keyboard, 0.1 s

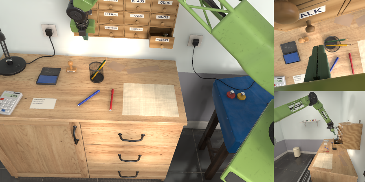R -218 723 1063, 0 93 38, 100 0 -1, 0. Camera 1764, 5 72 70, 100 -6 0

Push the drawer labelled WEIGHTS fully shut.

> d15 s14 k1 e1
